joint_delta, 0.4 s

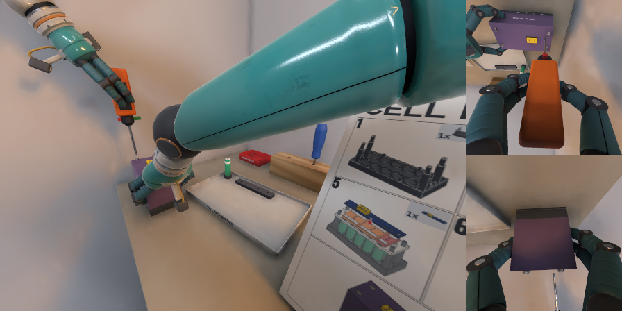R joints 101 -10 -95 62 63 -29 -51, 369 379 54, 20 67 -71, -96 28 0, 73, tips 0 -48 145, 12 43 146, -12 43 146. L joints 131 31 114 111 90 88 -37, 386 518 262, 50 -16 -85, 29 96 -1, 35, tips 0 26 145, 12 -27 146, -12 -27 146. Torso joints 471. Base. Head 33 20. Camera 186 51 263, 79 51 -34, 54 -84 0

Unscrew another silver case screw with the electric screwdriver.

R497498499498500502500485t500534493i500471494m500472494 L551378510678512487454485t500471488i500526491m500525491 T501 B500500500 E499500
